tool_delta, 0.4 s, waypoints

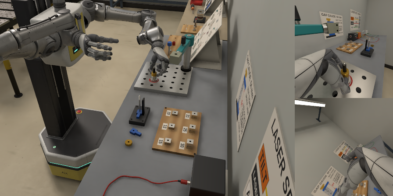R -133 433 919, 99 3 -11, -11 -8 -99, 104, tips 9 -10 133, 25 112 135, 7 113 135, -11 113 131. L 38 719 1165, -33 83 -46, -65 15 74, 18, tips 16 -26 122, 17 -75 124, 6 -47 80, -11 -43 71. Base. Camera 1621, 0 60 80, 100 0 0

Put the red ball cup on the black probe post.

R500500500500500500500 L499500488500500500503t500503500i500497500m500500500r500500500 B500500500
